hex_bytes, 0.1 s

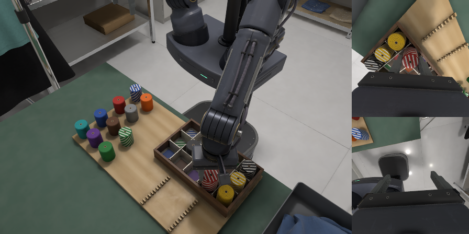R -213 519 1030, 0 100 0, -66 0 75, 110. L 90 684 369, 0 100 0, -100 0 -2, 44. Base. Camera 780, -1 76 65, 100 1 0

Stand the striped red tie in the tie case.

8008008008008008000007FE7FC850800800800A60800800800
